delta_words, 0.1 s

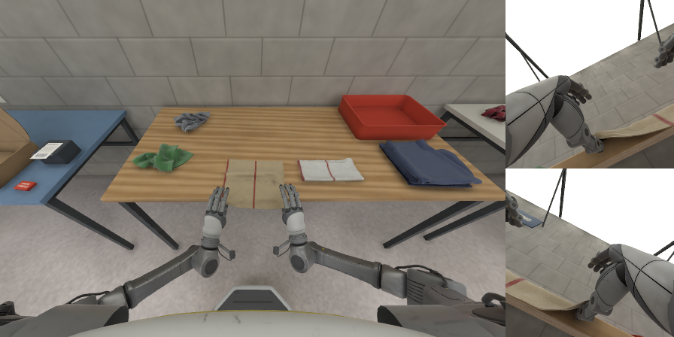R 118 578 361, -21 7 98, -1 -100 7, 87, tips 10 -1 134, 25 103 135, 6 103 135, -11 103 132. L -105 577 348, 21 7 97, -1 100 -7, 88, tips 10 1 134, 25 -103 135, 7 -103 135, -11 -103 131. Base. Head 0 49. Camera 621, 0 75 66, 100 0 0

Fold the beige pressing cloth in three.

R right 0t500500500i500500500m500500500r500500500 L near 6 tipaway 0t500500500i500500500m500500500r500500500 B500500500
